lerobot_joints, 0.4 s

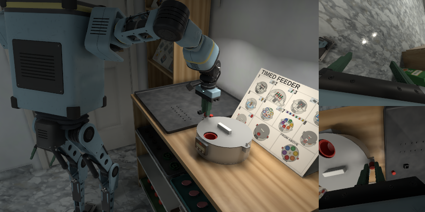R joints 67 124 -99 111 97 -47 23, 96 -640 917, 0 -1 -100, 65 76 -1, 16. L joints 30 18 -119 36 -91 45 -122, -18 322 457, -62 17 -76, -26 87 41, 110. Torso joints 494. Base. Camera -857 -769 1454, 83 30 -47, 34 -94 -1
{"right_j1.pos": 67.2, "right_j2.pos": 124.2, "right_j3.pos": -98.6, "right_j4.pos": 110.7, "right_j5.pos": 97.3, "right_j6.pos": -47.3, "right_j7.pos": 22.8, "right_grip.pos": 15, "left_j1.pos": 29.6, "left_j2.pos": 18.3, "left_j3.pos": -119.2, "left_j4.pos": 36.0, "left_j5.pos": -90.9, "left_j6.pos": 44.9, "left_j7.pos": -121.7, "left_grip.pos": 100, "t1.pos": 494.5, "forward.pos": 0.0, "left.pos": 0.0, "turn_left.pos": 0.0}

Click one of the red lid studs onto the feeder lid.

{"right_j1.pos": 67.4, "right_j2.pos": 122.3, "right_j3.pos": -100.5, "right_j4.pos": 109.3, "right_j5.pos": 97.8, "right_j6.pos": -46.2, "right_j7.pos": 22.1, "right_grip.pos": 9, "left_j1.pos": 30.4, "left_j2.pos": 18.8, "left_j3.pos": -119.7, "left_j4.pos": 37.7, "left_j5.pos": -91.6, "left_j6.pos": 44.9, "left_j7.pos": -120.1, "left_grip.pos": 100, "t1.pos": 493.4, "forward.pos": 0.0, "left.pos": -0.1, "turn_left.pos": 0.0}
